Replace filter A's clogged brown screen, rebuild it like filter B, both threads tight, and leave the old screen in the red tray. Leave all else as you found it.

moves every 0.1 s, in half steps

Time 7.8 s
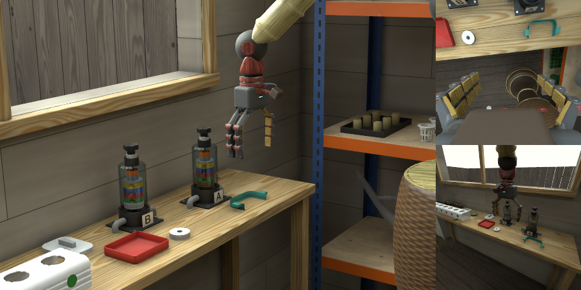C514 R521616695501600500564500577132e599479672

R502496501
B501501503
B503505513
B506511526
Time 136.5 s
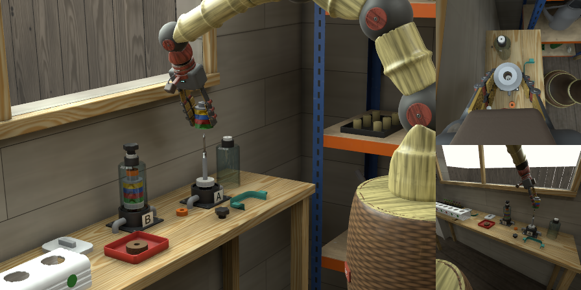C514 R487605751526589537583500444053e549504668

R502554496
R502554496
R502554496
R503554498
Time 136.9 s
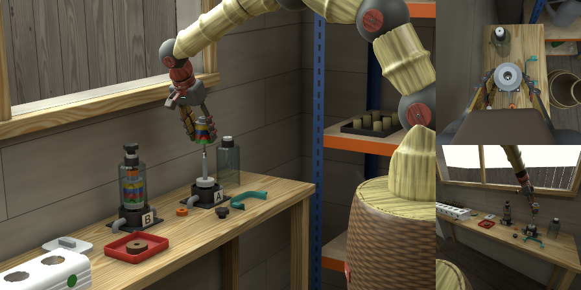C514 R487617751526589537583499444053e547508670

R502554499501500502500
R502554499
R501554497
R502554496
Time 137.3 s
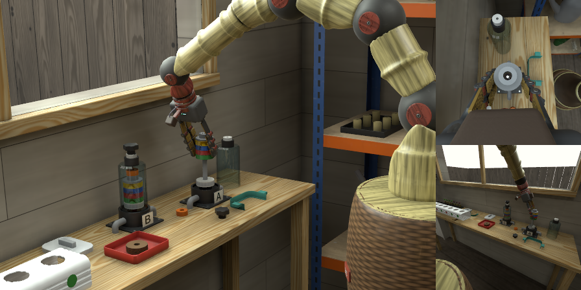C514 R487629751526589537583500444053e544514672

R502554499
R503554498
R502546499
R502536499
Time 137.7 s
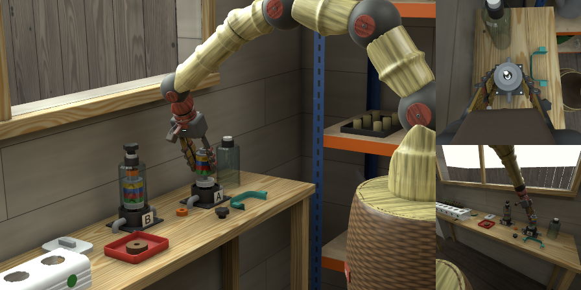C514 R487641751526589537583500444053e541520674

R502524499
R502514499
hold
hold
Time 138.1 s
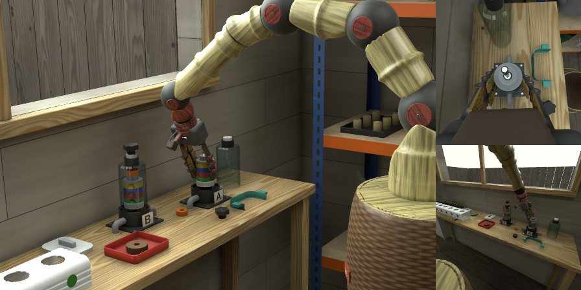C514 R487645751526589538583500444053e540523674

R502502496
R502506496
hold
hold
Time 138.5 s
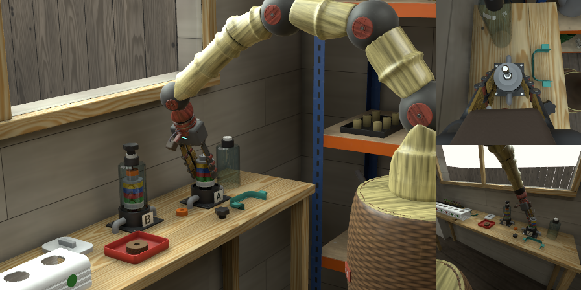C514 R487645751526589538583500444053e540523674

R503502498498500501515
R502494496
R497474488
R490448476
R479412461
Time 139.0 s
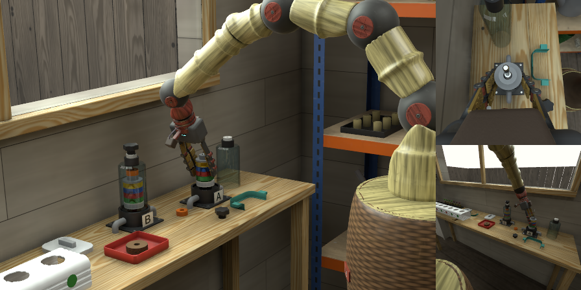C514 R487643750526589537583499444054e541520673

R472392451501496502500
R470394451497476502500
R471412452492450502500
R475442455488420503500
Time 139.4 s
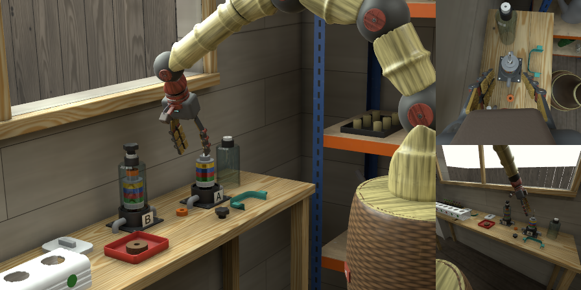C514 R479622740518590539591500458068e546507664

R477474455485404502500
R480502460484400500500
R482518467485404498500
R485528472485408495500
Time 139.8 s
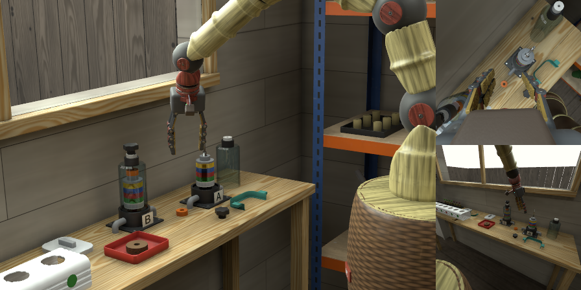C514 R475620732493594533597499523068e555498661

R487530475487412494500
R491532477486412492500
R494536478488410488500
R495538480490406487500
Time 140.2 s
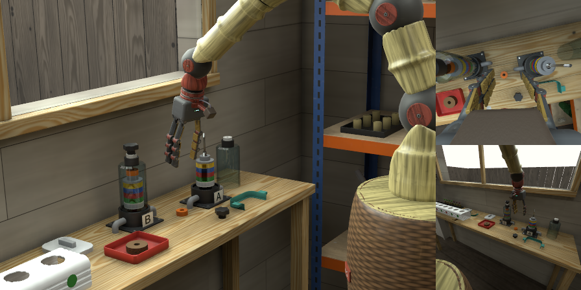C514 R473627728483597516565499576068e555499665

R496542482492402486500
R497546483493396485500
R498546485497392483500
R499546487501392483500
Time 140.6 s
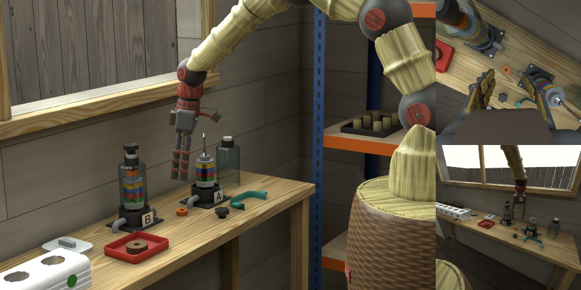C514 R472637725488599500500500600068e549507672

R500546488504396484500
R499544491506402487500
R500542493506424491500
R502540496506448494500
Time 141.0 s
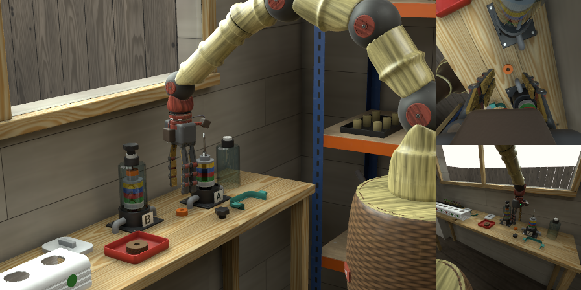C514 R471647723498600498438500579068e542515673

R503528498503474498500
R502510499502490499500
hold
hold
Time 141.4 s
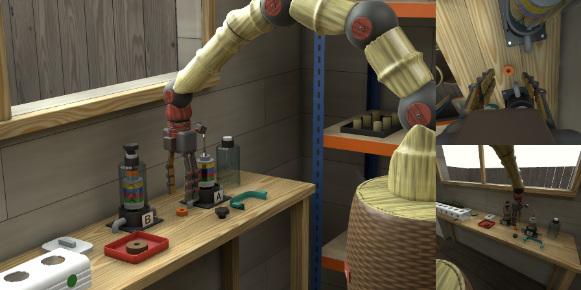C514 R471651723500600500429500571068e541518674

hold
R501522497501502502480
R501546497500504500500
R502562496
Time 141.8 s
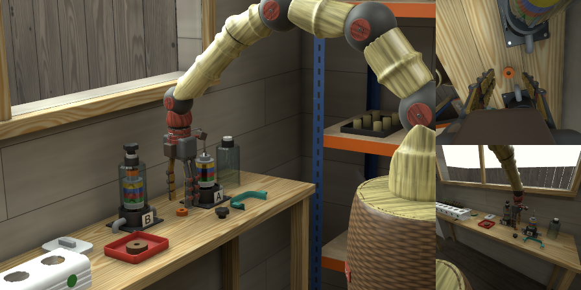C514 R471657723500600499431501572068e539521675

R499554498
R501532497
hold
R503494498
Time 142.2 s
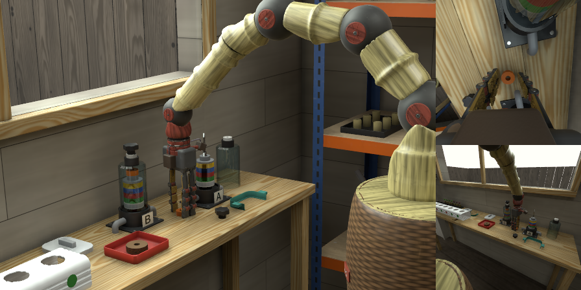C514 R471663723500600499431501572048e537525676

hold
hold
hold
hold
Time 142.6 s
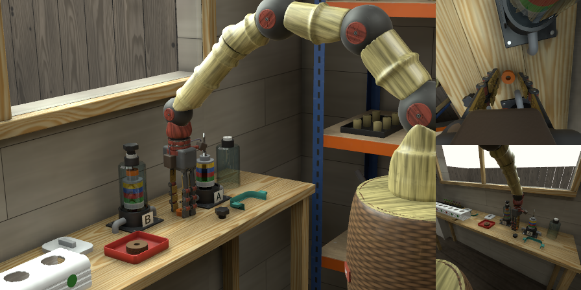C514 R471663723500600500431501572048e537525676

hold
R502496496501500502472
hold
hold
hold
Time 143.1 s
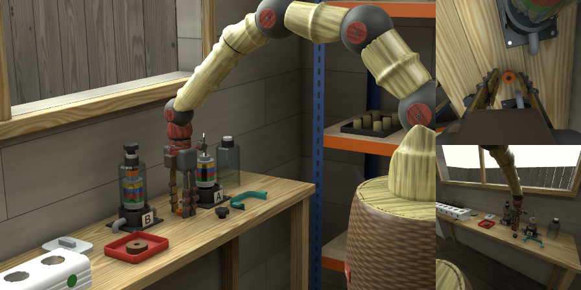C514 R471663722500600500431500572048e538525676

hold
hold
hold
hold
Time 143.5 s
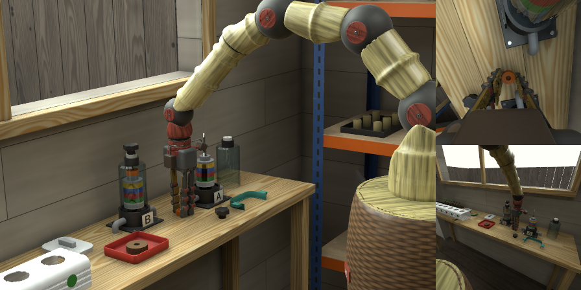C514 R471663723500600500431500572032e538525676

hold
hold
hold
hold
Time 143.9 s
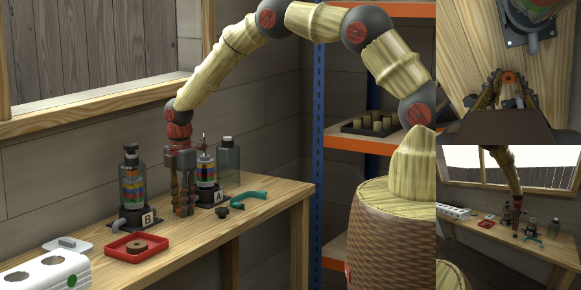C514 R471663723500600500431500572032e538525676

R502492499
R502470499
R503442501500496500500
R504406502500478500500
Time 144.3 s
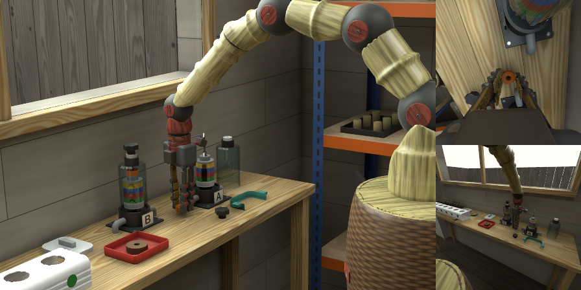C514 R471658723499600500430499571032e539522675

R508386502499456498500
R511370510501434497500
R516364518501422497500
R522366531499416498500
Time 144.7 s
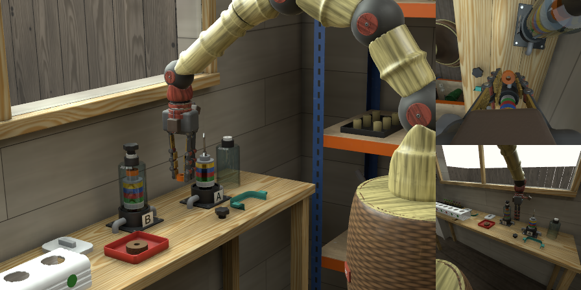C514 R472634725500600500408500538032e546509672

R529370543499416498500
R537380560500414500500
R544394572502416499500
R552422581501424497500
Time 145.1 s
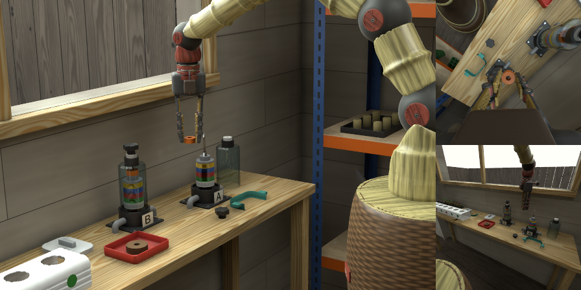C514 R479611736499600500402499480032e554500673

R552450585501436497500
R543486570500458500500
R529506548500478500500
R516512518
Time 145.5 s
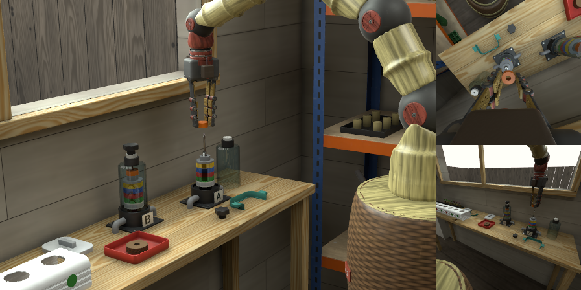C514 R487606751500600499413499450032e557502680

R505502504
hold
R502496496
hold
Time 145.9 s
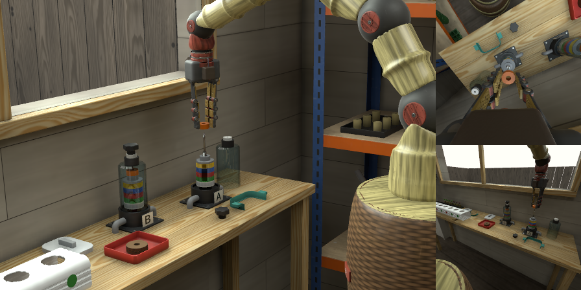C514 R487607752500600500414500450032e557502680

R503508498
R502528496
R502550496
R502560496
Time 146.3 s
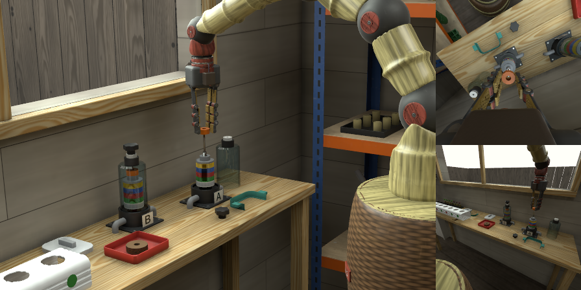C514 R487611752500600499414500450032e556504681

R503558498
R503546498
R502532496
R502522496
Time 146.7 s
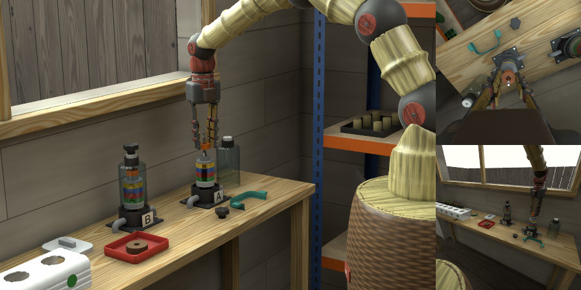C514 R487623752500600500414500450032e554508683

R502514496
R502512499
R502508499
hold
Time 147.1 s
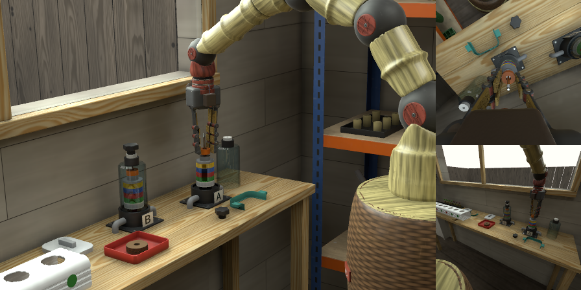C514 R487626752500600499414500450032e554509684

hold
R501500497501546502500
R501500497501592502500
R501500497500618500500
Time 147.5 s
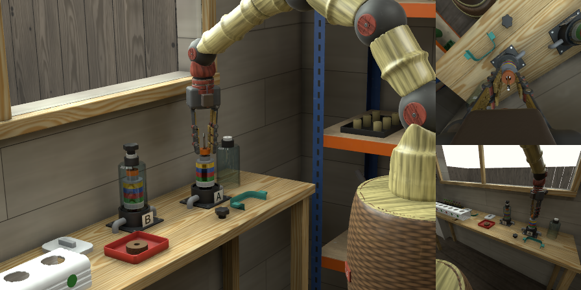C514 R487626752500600500403500477032e554509684

R502500499500620500500
R502500499501620502500
R502500499499620503500
R502500499499620503500
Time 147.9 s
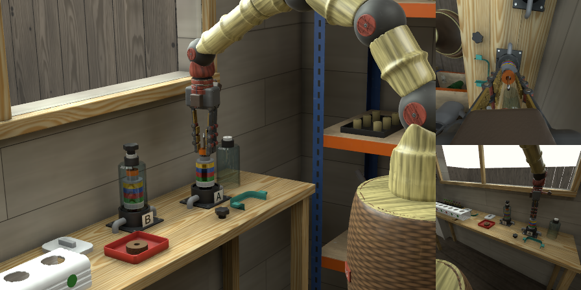C514 R487626752500600500417500556032e553510684

R502500499499620503500
R502500499501620502500
R502500499501622502500
R502500499501622502500
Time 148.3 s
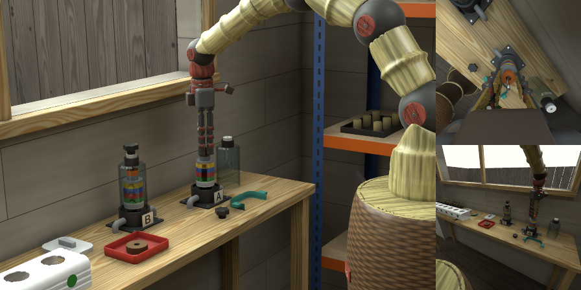C514 R487626752500600500485500599032e553510684

R504500500501620502500
R504500500501620502500
R503500498501620502500
R503500498501620502500
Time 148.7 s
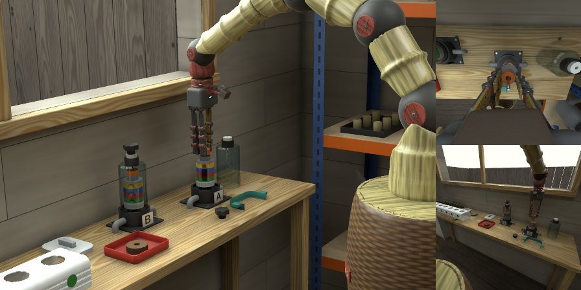C514 R487626752500600500563500578032e553510684

R503500498501620502500
R503500498501622502500
R503500498501622502500
R505500497501620502500
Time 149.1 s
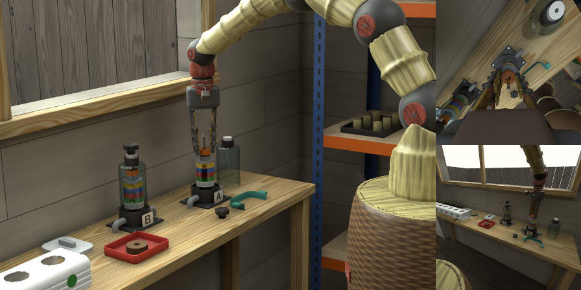C514 R487626752500600500600500506032e553510684

R505500497501620502500
R505500497499620503500
R502500496499620503500
R502500496501620502500
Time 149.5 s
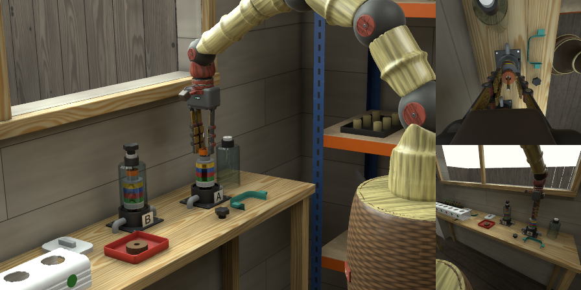C514 R487626752500600500579500439032e554510684

R502500496501622502500
R502500496501622502500
R502500496501620502500
R502500496501620502500
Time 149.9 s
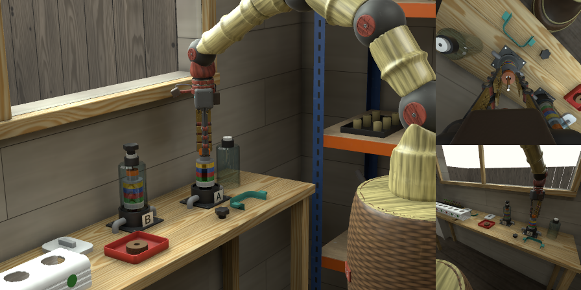C514 R488626752500600499498499400032e554510684

R502500496501614502500
R502500496501574502500
R501500497500532500500
hold
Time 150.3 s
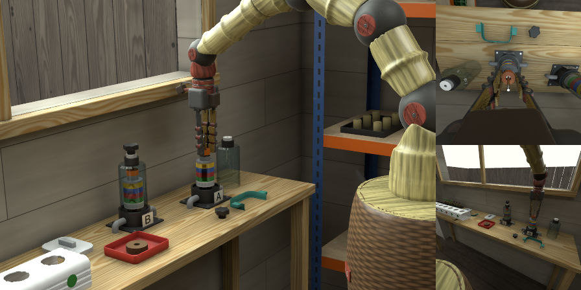C514 R488626752500600500447500415032e554509684

hold
R502496499
hold
hold
hold
R503496498
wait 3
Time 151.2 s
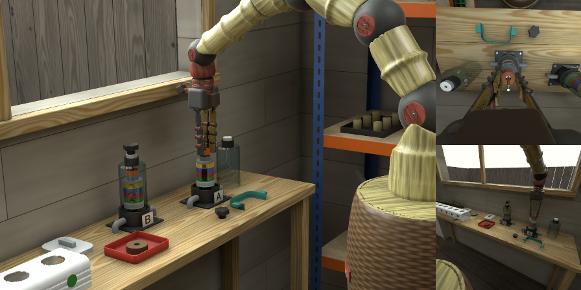C514 R488626752500600500447500415032e554509684

R503496498500500500510
hold
hold
hold
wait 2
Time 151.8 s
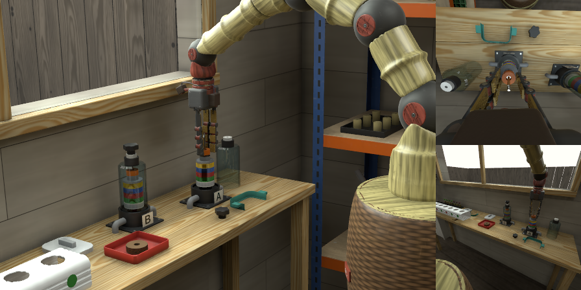C514 R488627752500600499447500415041e554509684

R501496497
R499496498501468502500
R499496498503422501500
R501496497502386499500
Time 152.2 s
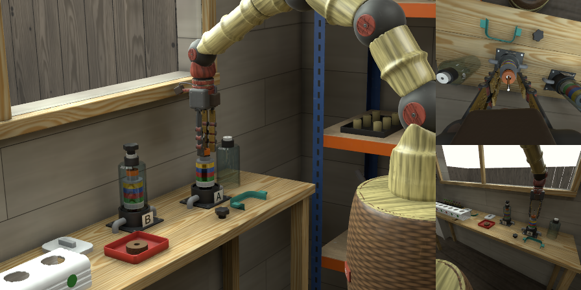C514 R487627752500600500468500405042e554509684

R502496496502374499500
R502496499500372500500
R503496498499372498500
R503496498499372498500
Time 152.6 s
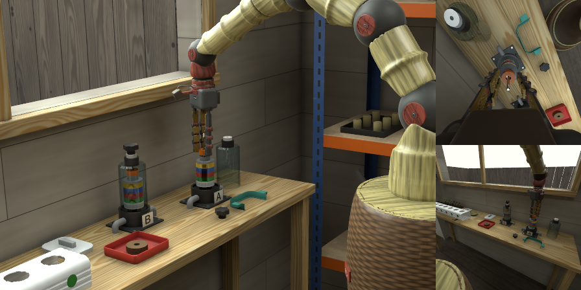C514 R487627752500600500553500415042e554509684

R502496496502374499500
R502496499500374500500
R502494499500372500500
R502496499500372500500
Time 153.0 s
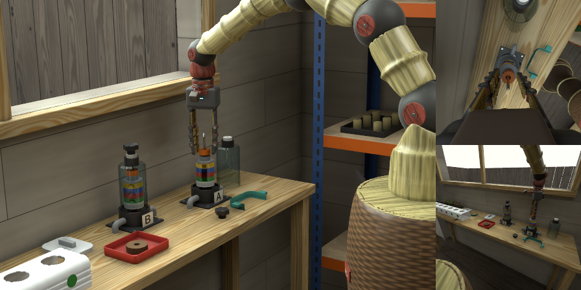C514 R487626752500600500599500487042e554509684

R503496498502372499500
R502496496502372499500
R502496496502372499500
R501496497500374500500
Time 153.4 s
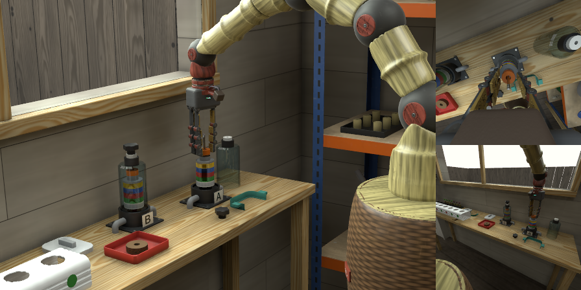C514 R487627752500600500573500569042e554509684

R502496499500374500500
R502496499500372500500
R503496498502372499500
R503496498502372499500
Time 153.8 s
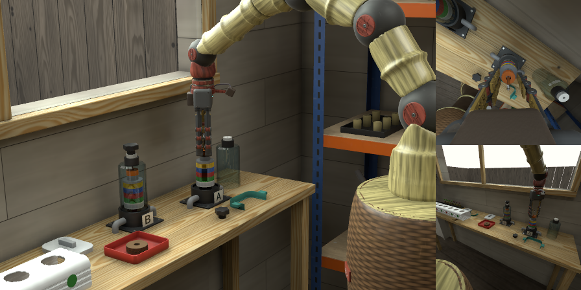C514 R487627752500600500493500600042e554509684

R502494496502374499500
R501496497502374499500
R501496497502372499500
R502496499500372500500
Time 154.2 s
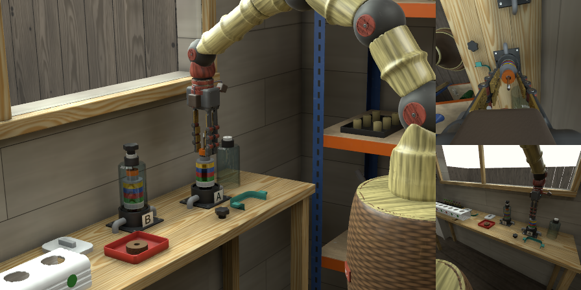C514 R487627752500600500418500558042e554509684

R503496498500372500500
R503496498500372500500
R503496498502374499500
R502496499502404499500
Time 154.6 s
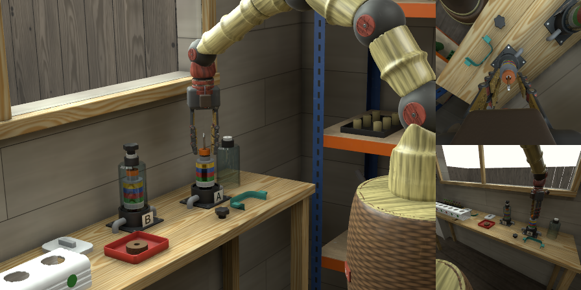C514 R487627752500600500404500473042e554509684

R501496497500450500500
hold
hold
R503496498500502500478
hold
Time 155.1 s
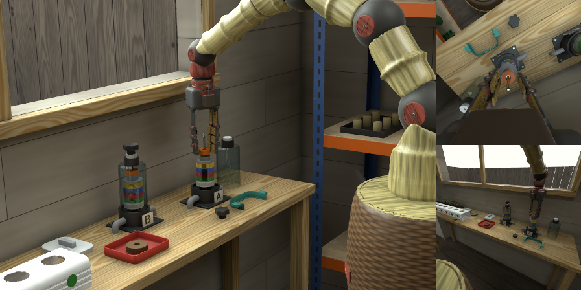C514 R487627752500600500412500453042e554509684

hold
hold
hold
hold
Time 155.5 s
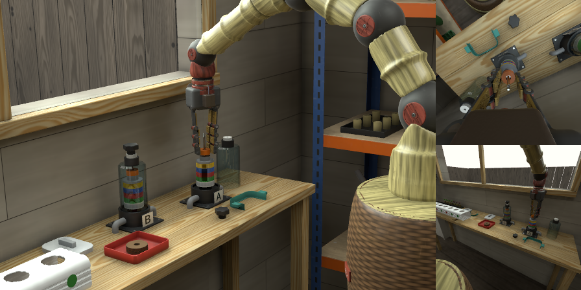C514 R487627752500600500412500453033e554509684

hold
hold
hold
R503496498500530500500
